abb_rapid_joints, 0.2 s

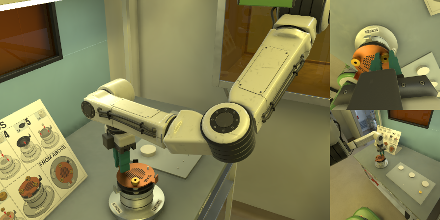R joints -75 57 90 91 -58 -90 -70, 755 164 128, 0 -1 -100, 80 -60 0, 21. Torso joints 550. Base. Camera 397 835 688, 29 -85 -45, -95 -32 0
MoveAbsJ [-74.6,57.2,90.2,91.2,-57.7,-90.3,-69.8], vmax, fine, tool0;
g_MoveTo 20.7;
Set_torso [549.9];
Set_base [0.0,0.0,0.0];

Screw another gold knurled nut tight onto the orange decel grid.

MoveAbsJ [-73.9,60.8,93.9,90.8,-61.0,-87.3,-44.1], vmax, fine, tool0;
g_MoveTo 15.9;
Set_base [0.0,-0.1,0.0];
